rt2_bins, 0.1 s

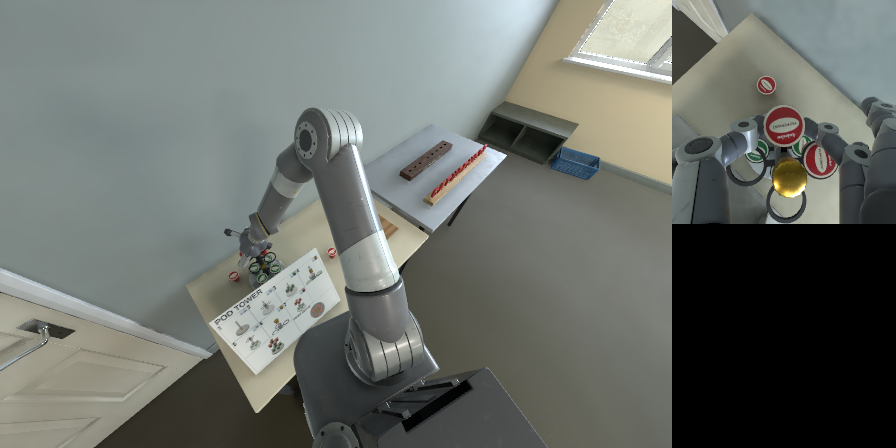R 592 264 1027, 31 41 -85, 85 -53 6, 34, tips 0 -30 175, 30 95 176, 0 27 178, -30 99 175. Base. Camera 9 126 1818, 57 -26 -78, -41 -91 0

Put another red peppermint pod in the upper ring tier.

0 128 128 127 128 128 128 222 128 128 128 128 128 128 128 128 128 128 128 128 128 128 128
